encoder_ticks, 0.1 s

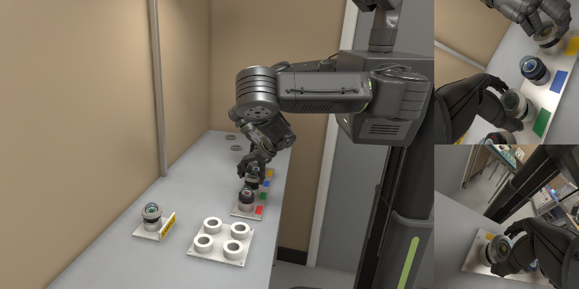R joints 78 52 -106 106 113 -75 -108, 353 -191 69, 0 0 -100, -89 45 0, 60, tips 13 3 104, 20 75 105, 5 75 105, -8 34 56, -18 33 50. L joints 94 12 -129 124 29 -65 102, 380 -15 70, 4 11 -99, -84 54 3, 66, tips 13 0 105, 20 -79 105, 5 -79 106, -8 -34 55, -18 -33 50. Torso joints 805. Base. Camera 376 892 547, 13 -92 -37, -99 -14 1
2941,2635,836,3252,3334,1191,824,60,13,3,104,20,75,105,5,75,105,-8,34,56,-18,33,50,3118,2190,580,3458,2382,1308,3208,66,13,0,105,20,-79,105,5,-79,106,-8,-34,55,-18,-33,50,805,0,0,2048

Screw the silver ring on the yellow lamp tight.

2939,2634,836,3249,3333,1192,823,60,13,3,104,20,76,105,5,75,105,-8,34,55,-18,33,50,3107,2149,598,3439,2428,1247,3171,66,13,0,105,20,-79,105,5,-79,106,-8,-34,55,-17,-33,49,807,0,0,2048
